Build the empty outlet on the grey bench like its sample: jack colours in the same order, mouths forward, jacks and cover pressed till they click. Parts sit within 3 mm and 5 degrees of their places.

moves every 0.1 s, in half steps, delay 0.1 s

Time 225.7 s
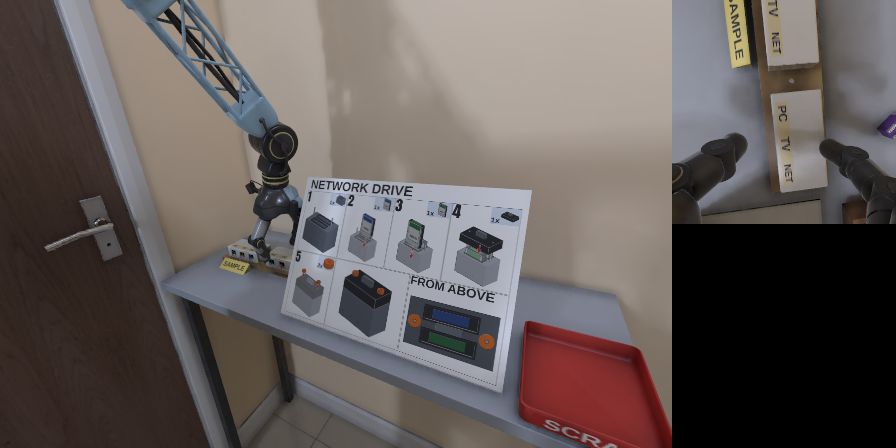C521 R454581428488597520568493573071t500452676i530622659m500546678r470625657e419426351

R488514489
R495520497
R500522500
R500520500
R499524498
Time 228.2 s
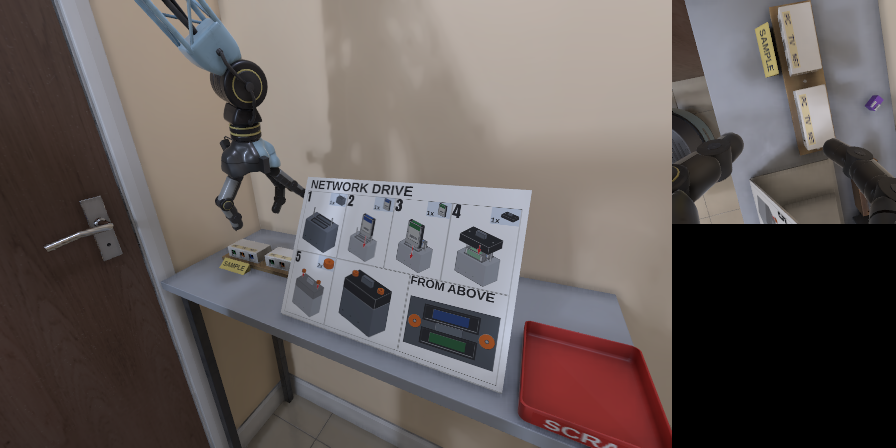C521 R449549417489597521572493569080t500447676i530625657m500551678r470625657e409402334

hold
hold
hold
hold
hold
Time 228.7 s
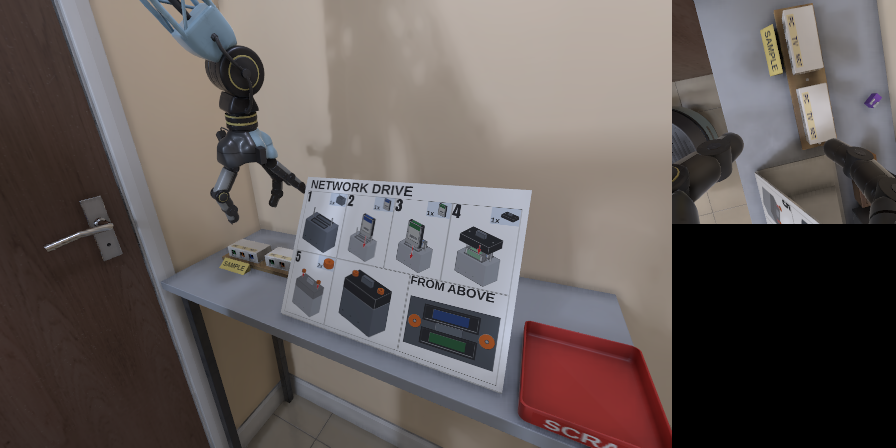C521 R449548417489597520571494570080t500447676i530625657m500551678r470625657e409402333

hold
hold
hold
hold
hold
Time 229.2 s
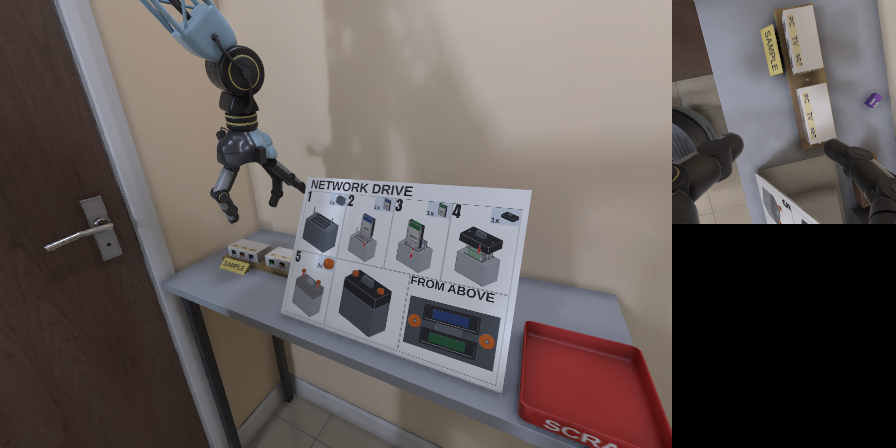C521 R449548417489597520571494570080t500447676i530625657m500551678r470625657e409402333

hold
hold
hold
hold
hold
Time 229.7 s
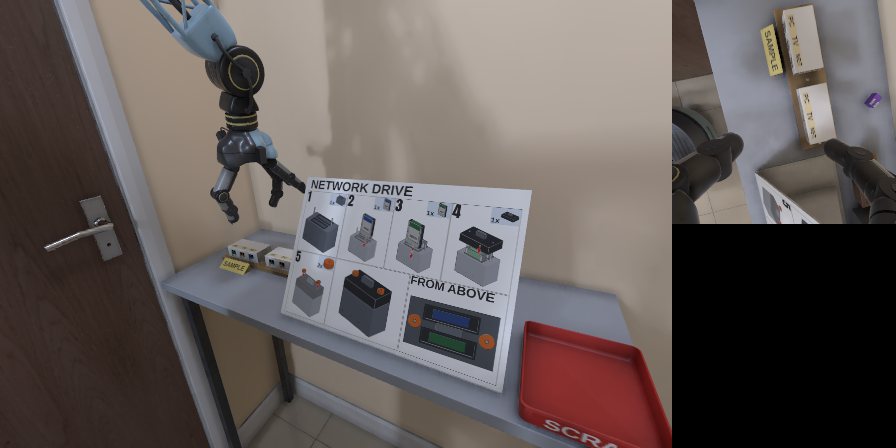C521 R449548417489597520571494570080t500447676i530625657m500551678r470625657e409402333

done
